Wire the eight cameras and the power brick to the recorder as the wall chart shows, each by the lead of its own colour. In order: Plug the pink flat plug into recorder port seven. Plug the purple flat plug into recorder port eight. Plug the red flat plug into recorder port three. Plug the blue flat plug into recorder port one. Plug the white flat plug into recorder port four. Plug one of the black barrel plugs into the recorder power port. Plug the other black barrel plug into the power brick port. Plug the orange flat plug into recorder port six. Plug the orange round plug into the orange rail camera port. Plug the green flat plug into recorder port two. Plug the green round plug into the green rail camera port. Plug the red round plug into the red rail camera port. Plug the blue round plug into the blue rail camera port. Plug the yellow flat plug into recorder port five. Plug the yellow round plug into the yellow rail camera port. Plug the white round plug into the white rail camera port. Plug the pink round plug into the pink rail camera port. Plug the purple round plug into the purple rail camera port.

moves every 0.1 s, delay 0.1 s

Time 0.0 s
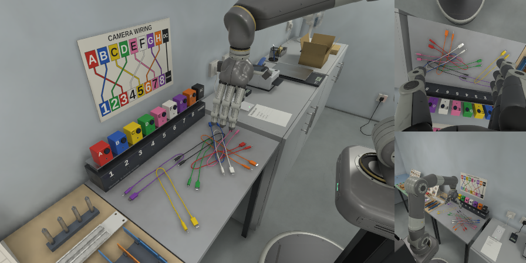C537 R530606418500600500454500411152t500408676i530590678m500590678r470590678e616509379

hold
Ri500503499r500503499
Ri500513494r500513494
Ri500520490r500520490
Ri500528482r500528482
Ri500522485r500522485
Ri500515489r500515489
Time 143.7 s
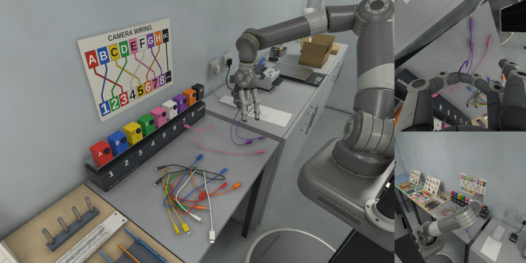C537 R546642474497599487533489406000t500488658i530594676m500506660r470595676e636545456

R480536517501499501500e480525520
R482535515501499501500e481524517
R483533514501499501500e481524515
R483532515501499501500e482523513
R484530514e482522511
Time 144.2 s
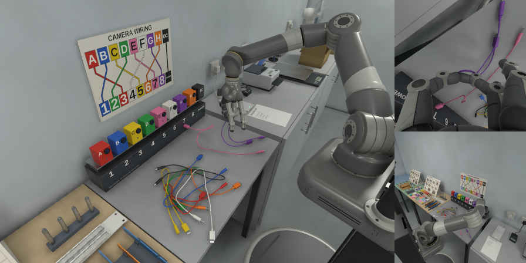C537 R535662483498599487536489407000t500488658i530594676m500506660r470595676e624560466

R486527512501499500500e484521509
R488524510
R490519508
R493514506501500501500
R496508504
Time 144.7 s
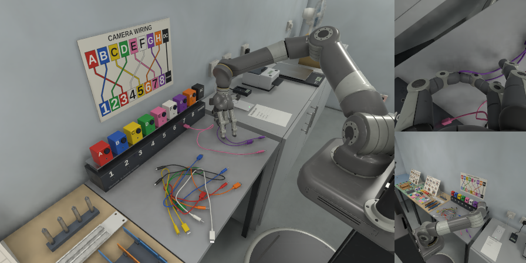C537 R528676489498599487537489408000t500488658i530594676m500506660r470595676e616569470

hold
hold
hold
hold
hold
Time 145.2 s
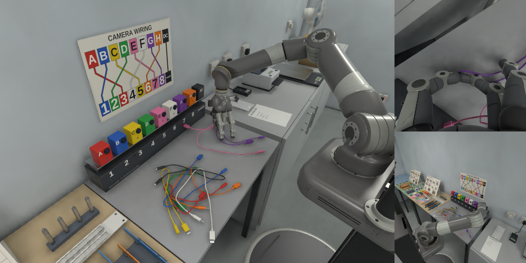C537 R528677490497599488537490408000t500488658i530594676m500506660r470595676e616570470

Rt500509494i500501500m500485491
Rt500503496i500508496m500493494r500508496
Rt500492500i500517491m500509498r500517491
Rt500484500i500521488m500519500r500521488
Rt500483502i500517489m500521501r500523484
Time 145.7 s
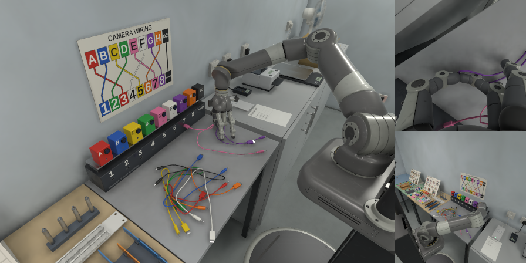C537 R528677490497599488537490408000t500486657i530605671m500508658r470606671e616569470

Ri500514489
Rt500494500i500511492r500507494
Rm500502500r500504497
hold
hold
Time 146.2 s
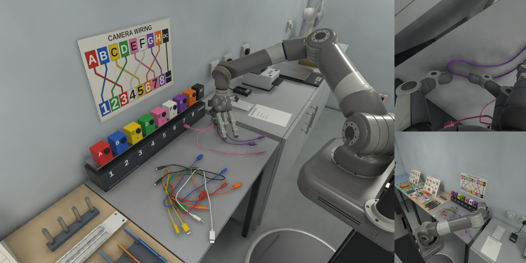C537 R528677490497599488537490408032t500471658i530624657m500527660r470624658e616569470

hold
R500496500
R500492500
R500488499
R501485499
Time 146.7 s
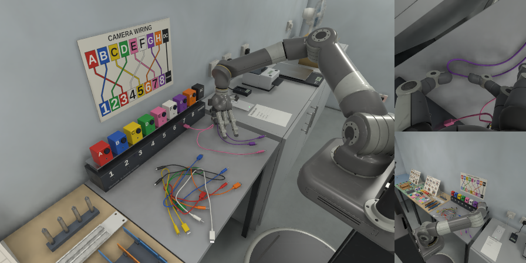C537 R527674490497599488537490408032t500471658i530625657m500527660r470624658e616567469

R501480500
R500475500
R500473500e503489496
R500475500
R500485500
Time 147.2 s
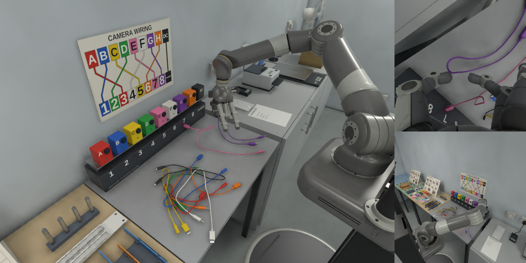C537 R528662489497599488537490408032t500471658i530625657m500527660r470624658e618561467

hold
hold
hold
hold
R500499500
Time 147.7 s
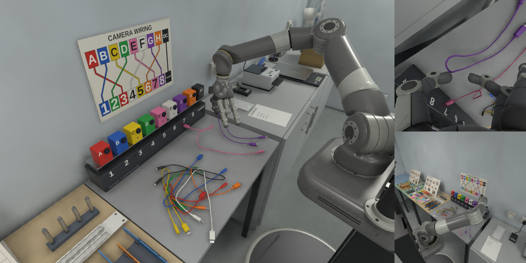C537 R528659489497599488537490408032t500471658i530625657m500527660r470624658e618560466

hold
hold
hold
R495500500t500499500m500501500
R489499500t500498500m500502500
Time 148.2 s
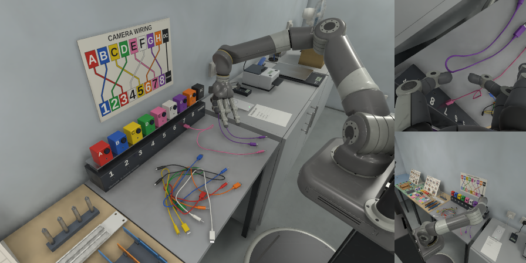C537 R527659489497599488537490408032t500471658i530625657m500527660r470624658e617560466

R485497499
R484494498t500500499m500501500
R487488498m500499500
R493484498t500501500m500499500
R497482498t500503500i500498502m500496499r500499500
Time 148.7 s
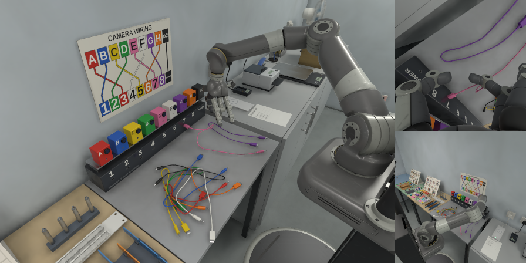C537 R520655489498599488537490408034t500470657i530625657m500528660r470624658e611559465

R499484499t500500501i500500501m500499500r500501499
R500491500t500502500i500499501m500497499r500501499
Rt500499500i500501499m500501500
Rt500500499r500504496
Rt500499500i500503497
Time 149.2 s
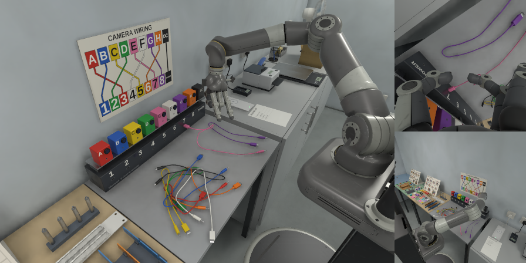C537 R520650488497599488537490408031t500471658i530622659m500526660r470622660e611557464

hold
Rr500504496
R501500500t500503500i500503497m500497500r500503497
R503501498500503500500i500502498m500497499
R506501495500509501500i500503497m500497500e512499501
R512502492500518501500t500502499i500502498m500497499r500503497e521496500
R517504490500526502500t500505498i500499501m500492497r500499500e525489496
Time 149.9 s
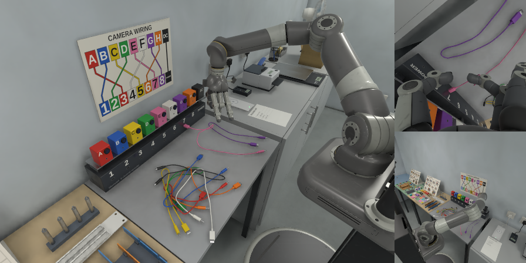C537 R522650487495599488528490404027t500474658i530621660m500524659r470621661e617556464

R519505487500534502500t500500499i500503497m500499500r500504496e522473484
R520505486500539502500t500503499i500501499m500495499r500502498e512457471
R519504486501542502500t500498501i500505496m500504502r500510492e500449461
R518504487501543502500e489449454
R517504488501543502500m500504502r500508493e479453449
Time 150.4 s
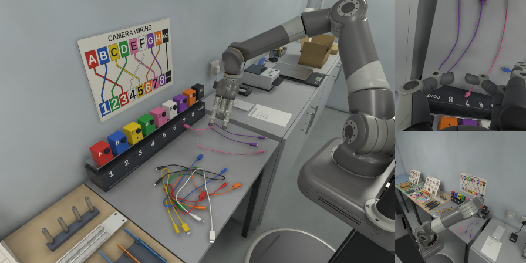C537 R533654479486599498451491413023t500475657i530622659m500521659r470622659e620534447

R516504489502543502500r500503497e472460448
R514503490503542502500e474470454
R513502491503540501500
R514503491502538500500
R513503490502538500500
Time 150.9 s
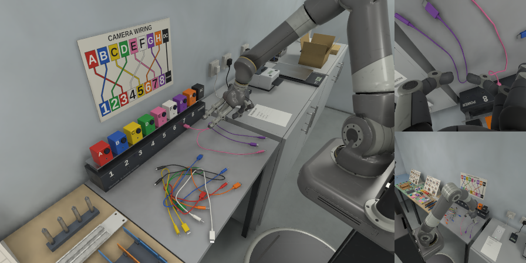C537 R540655475487598513406492468026t500474657i530625657m500523660r470625657e607519424

R511503490502538499500
R511503490502537499500
R512504491502538498500
R513504490502540498500
R513504490502542498500
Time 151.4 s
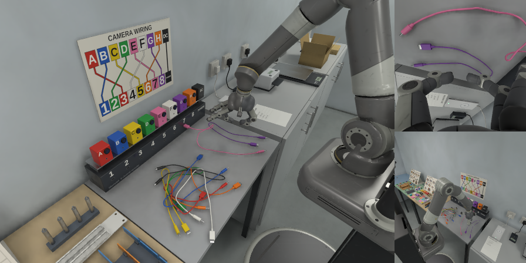C537 R547657470501598521409492541026t500474657i530625657m500523660r470625657e598516414

R514504490501543497500
R514505490501543497500
R515506490501543497500
R517507488500543497500
R519509488500542497500
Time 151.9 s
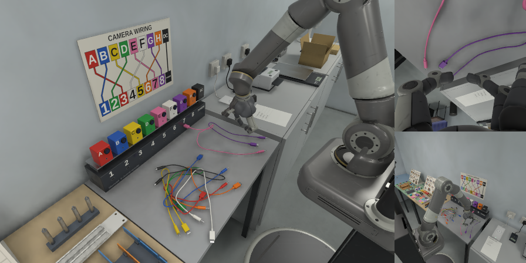C537 R556660464521597513469494595026t500474657i530625657m500523660r470625656e590519413

R519511489499538498500
R516514490499528498500
R512515492499517499500e497506510
R506513496e498505509
R502508499500501500500e497504505
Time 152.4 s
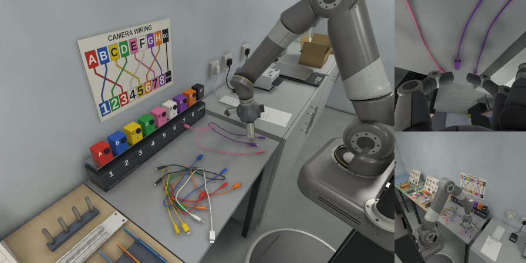C537 R565667458528596499523495597026t500474657i530625657m500523660r470625656e587522417

R500503500
hold
hold
R500508500500500500500
R499516499500501500500
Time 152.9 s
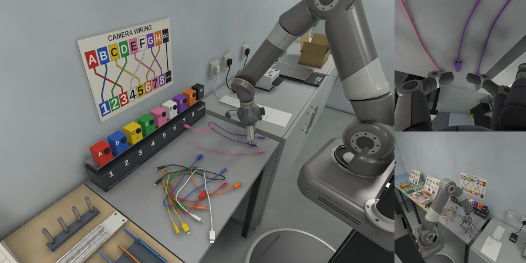C537 R565669458528596499523495597026t500474657i530625657m500523660r470625656e586523418

R498517499
R499514500
R500511500
R500509500
R500506500
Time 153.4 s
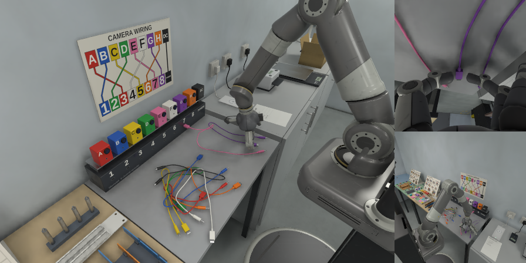C537 R564677458528596498524495597026t500474657i530625657m500523660r470625656e581527422

R500503500
hold
hold
Rt500505500m500496500
Rt500506500m500495500
Rm500495500
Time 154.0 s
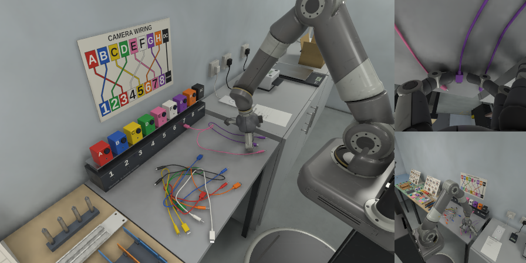C537 R564678458528596499524495597023t500476657i530625657m500522660r470625656e581527422

Rm500495500
Rt500503501m500495500
Rm500495500
Rt500503500m500495500
Rt500500499i500499501m500497498r500499501
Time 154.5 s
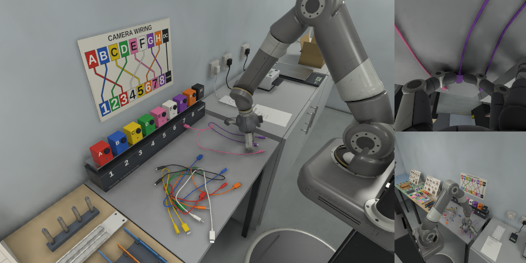C537 R564678458528596499524495597011t500481658i530625657m500515661r470625656e581527422

Rt500501498i500496503m500496497r500495504
R500499500t500503498i500495504m500494497r500493506
R500496500i500495504r500493506
R500493500i500494505r500494505
R500491500t500504499i500493505m500495498r500494504
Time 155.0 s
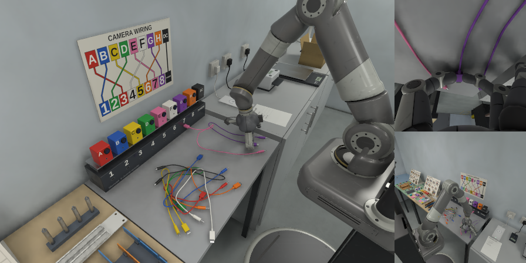C537 R564677458528596499524495597009t500481658i530619662m500514660r470618663e582526421

R500488500t500505498i500493505m500494497r500495504
R501485500i500494504m500493497r500494504
R500483500t500506497i500495504m500491496r500495504
R500483500i500495504
R500486500t500507497i500495503m500490495r500495503
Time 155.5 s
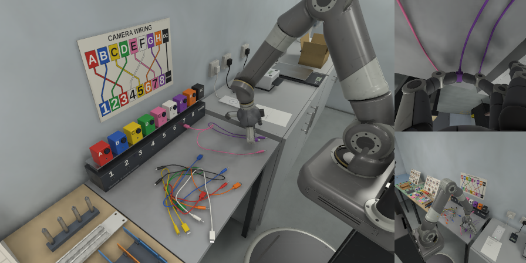C537 R564668458527596499524494597009t500481658i530610668m500514661r470610668e586522417

R500490500t500507496m500489494r500497501
R500494500
Rt500508496i500495502m500487493r500496502
Rt500509495i500494503m500486492r500494504
Ri500494503r500493504
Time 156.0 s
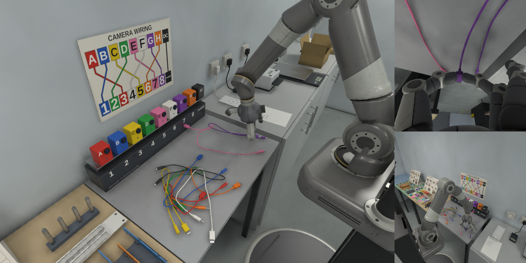C537 R564666458528596499524495597009t500481658i530603672m500514661r470604671e588521416

Ri500494503m500487493r500493504
R500497500i500495503
R499492501500499500500i500496502m500486492r500495502
R495485503500495500500i500497502
R490478505500489500500
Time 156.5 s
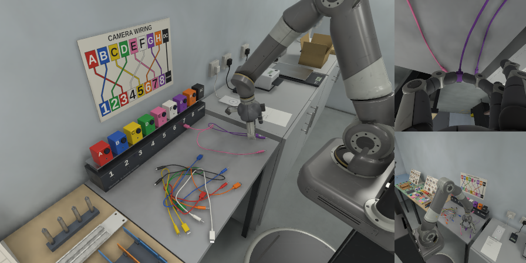C537 R564662458528596499521495598009t500481658i530596675m500514661r470595676e589519414

R484470507500481500500
R479465509500473500500t500510494m500484491
R477464511500467499500
R478465511499465499500t500512493m500482489
R479466512499464500500t500513492m500479487
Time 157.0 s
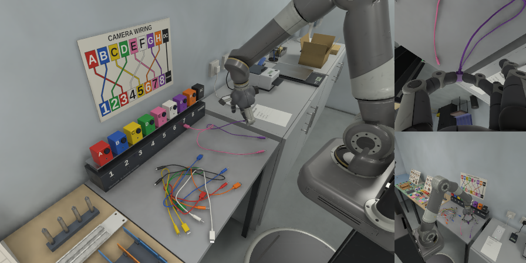C537 R552643464524596513468495595009t500481658i530595676m500514661r470595676e595514407

R480469511500463500500t500514492m500478486
R480471510500462500500t500515491i500501499m500477485r500501500
R479475511500462500500i500502499m500476485r500502499
R476485514500463500500t500516490i500503498r500503499
R473497516500463500500m500475484
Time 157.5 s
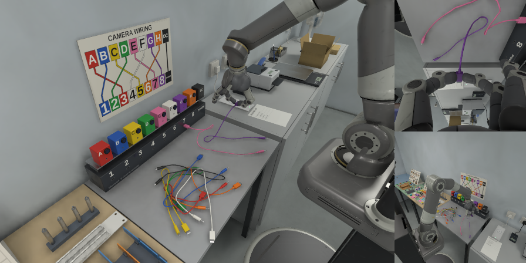C537 R540629471509596526413495549009t500481659i530597675m500514661r470597675e601512402

R475512514500463499500t500517490m500475483
R478523512500462500500
R482529511500462501500t500518489i500499501m500473482r500499500
R483531511500463501500
R483532511500463500500t500518488i500498501m500472480r500498501e499514535
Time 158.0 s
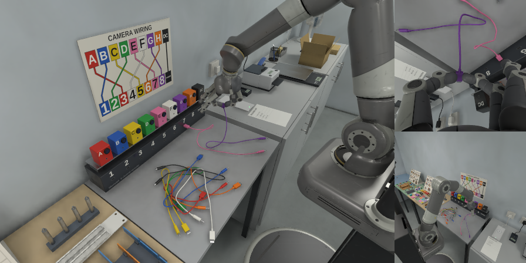C537 R527641478491596525402497478008t500482659i530598675m500514661r470597675e598516413

R482534511500463500500e501518540
R481536512499464501500
R479537513499465501500i500499501r500498501
R476538515500467501500
R475537516500472501500
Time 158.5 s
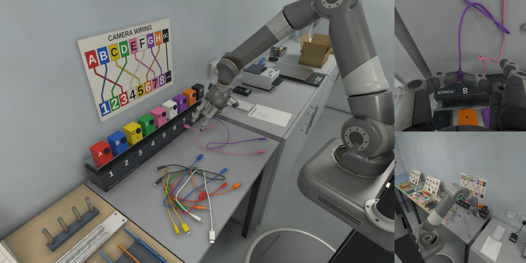C537 R515661484478597513438497421008t500482659i530596676m500514661r470595676e596531438

R477527515500482501500
R481516513500493501500
R487507509501498501500
R492504505t500518489i500499500m500473482r500499500
Rt500516490m500475484r500498501
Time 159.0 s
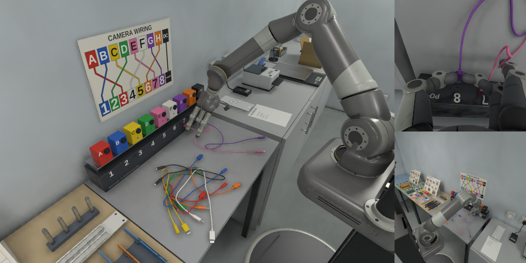C537 R506669491476597510453497412008t500482659i530595676m500514661r470595676e592542448

Rt500513492i500497501m500480488r500496502
R500500500t500510494i500496501m500484491
Ri500498501r500499500
R500500500i500501500r500501499
hold
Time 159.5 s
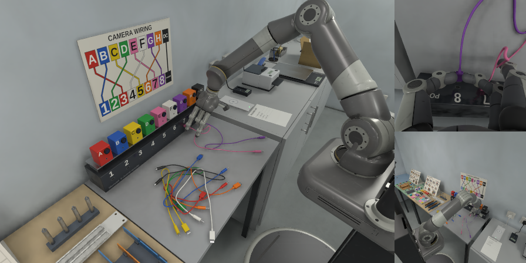C537 R506669491476596510453497412008t500482659i530592677m500514661r470592678e592542448

hold
Ri500501499r500502499
hold
R498499502500501499500
R494497505500501498500
R492497505
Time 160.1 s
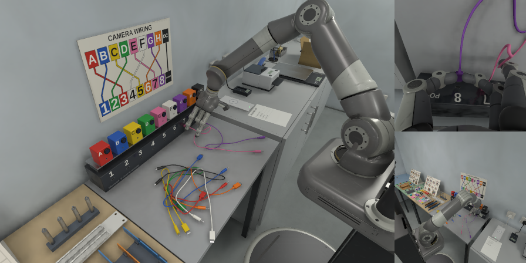C537 R505669491477597510452497412008t500482659i530594676m500514661r470594676e591543448

R493499504
R495500504
R496500503
R496500503
R497500502
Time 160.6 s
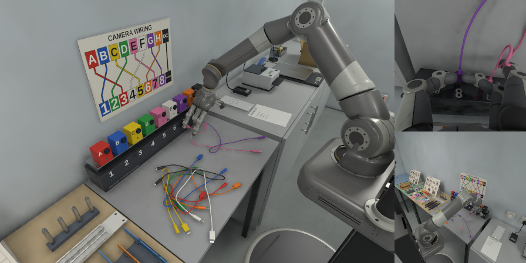C537 R502669494477597510452498412008t500482659i530594676m500514661r470594676e589545449

R496499503
R495499503t500512493m500482489
R495500504t500513492m500479487
R494500504t500515491m500476485
R494499504t500517490m500474483
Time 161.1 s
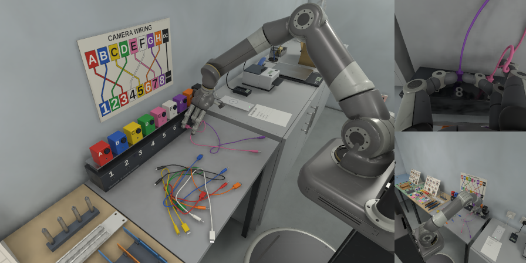C537 R501669494478597510452498412008t500482659i530594676m500514661r470594676e588546449

Rt500518489m500472481
Rt500519488m500471480
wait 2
Rt500517489i500504498m500474482r500503499
Rt500509494i500514493m500486491r500516492
Rt500500498i500523487m500500497r500519490
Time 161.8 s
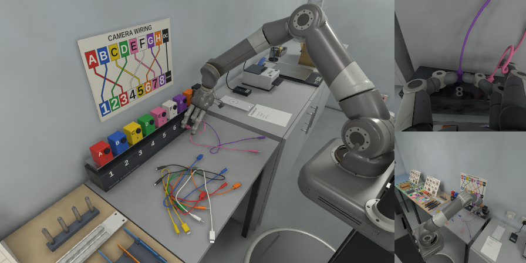C537 R501669494478597509453498412008t500482659i530596675m500514661r470595676e588546449

Rt500497499i500521487m500505499r500516490
R497500502500501500500i500517487m500505499r500512491
Rt500497500i500511491m500505500r500510492
Ri500507494m500502500r500513490
Rr500513490
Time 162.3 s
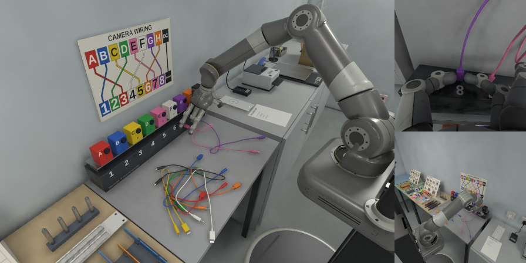C537 R500669495478597510452498412016t500479658i530624658m500519660r470618662e588546449

R505501497498503502500r500510491
R513504493497505505500r500504496
R514506493497504505500r500498502
R508507496498502503500t500501500r500497502
R502508498t500505500m500496500
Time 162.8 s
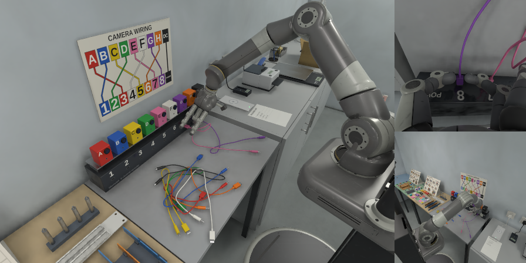C537 R504670493472596508448492415017t500479658i530625657m500519660r470626656e593545451

R500507499
R500503499m500496500r500502498
R499501499t500504500m500495500
R497500499
R496500499t500503500m500496500
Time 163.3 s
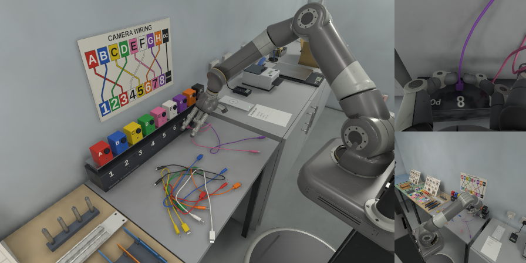C537 R504673492472596507448491415006t500484658i530625657m500514660r470620661e592546451

R496499500500499500500t500499500m500495500
R495499500500498500500t500499500m500500501
R493498501500498500500t500506496i500496503m500490494r500502498
R492498503500498500500t500513492i500493506m500482487r500499501
R490498503501497500500t500518489i500493506m500475481r500495504
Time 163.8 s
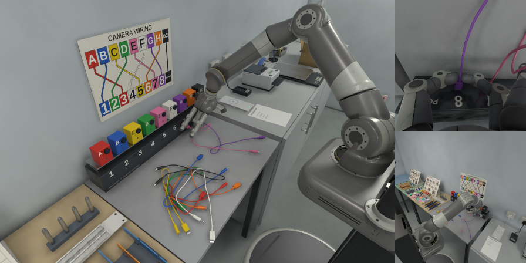C537 R503673492472596506449491414002t500484657i530623658m500510659r470620661e592547452

R489498503i500492506m500476483r500493506
R489499502500498501500t500516492i500492506m500478485r500492506
R489498502t500515492i500492506r500493505
R489497502i500492505r500495503
R489497502501497500500i500492505
